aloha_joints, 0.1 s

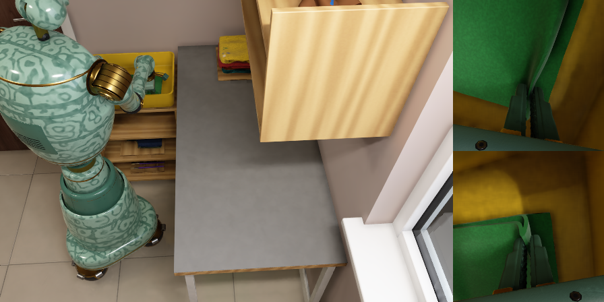R joints 31 -13 -18 60 146 93 56, 507 -48 724, 16 3 -99, -87 -46 -15, 6. L joints 58 32 -98 95 66 -82 -142, 405 161 726, 15 9 -99, -87 -45 -17, 7. Torso joints 356. Base. Camera -738 -1020 2193, 57 26 -78, 42 -91 0
[1.013, 0.558, -1.712, 1.652, 1.159, -1.439, -2.481, 0.06, 0.534, -0.231, -0.311, 1.044, 2.546, 1.630, 0.984, 0.06, 0.356, 0.000, 0.000, 0.000]

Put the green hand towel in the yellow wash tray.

[1.011, 0.557, -1.712, 1.648, 1.157, -1.434, -2.485, 0.04, 0.539, -0.231, -0.309, 1.037, 2.547, 1.634, 0.982, 0.07, 0.356, 0.000, 0.000, 0.000]
